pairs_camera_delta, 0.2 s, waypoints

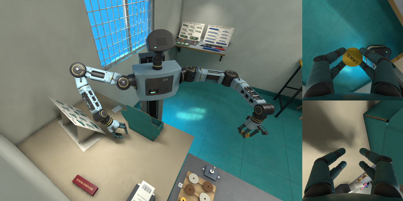R -201 239 996, 56 64 53, 74 -67 2, 31, tips 19 -24 131, 19 24 131, -19 24 130, -19 -24 131. L 614 215 896, 0 75 66, -98 13 -15, 30, tips 19 23 130, 19 -23 131, -19 -24 131, -19 24 131. Base. Camera 1711, 0 -75 -67

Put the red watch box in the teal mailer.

R: position x=+0 y=+0 z=+0 rotation rx=+0.0 ry=+0.1 rz=+0.0 grip=-1 thumb thumb_x=+0 thumb_y=+1 thumb_z=+0 index index_x=+0 index_y=+0 index_z=+0 middle middle_x=+0 middle_y=+0 middle_z=+0 ring ring_x=+0 ring_y=+0 ring_z=+0 | L: position x=+0 y=+0 z=+0 grip=-14 thumb thumb_x=+0 thumb_y=-7 thumb_z=-2 index index_x=+0 index_y=+13 index_z=-4 middle middle_x=+0 middle_y=+12 middle_z=-3 ring ring_x=+0 ring_y=-12 ring_z=-4 | base forward=-1 left=+6 turn_left=+3.0
